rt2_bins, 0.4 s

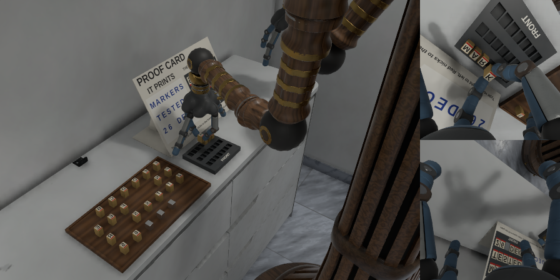R 569 -351 1122, 0 0 -100, 0 100 0, 195, tips 0 -110 179, 109 0 179, 0 109 179, -109 0 179. L 547 103 968, 0 0 -100, -98 -21 0, 17, tips 0 18 179, 137 0 165, 0 -18 180, -138 0 165. Camera -300 833 1826, 58 -53 -62, -67 -74 1

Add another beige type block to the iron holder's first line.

0 128 128 128 128 128 128 0 128 128 128 128 128 128 128 128 128 128 128 128 128 128 117 128 128 128 253 128 128 128 128 128 128 128 128 128 128 128 128
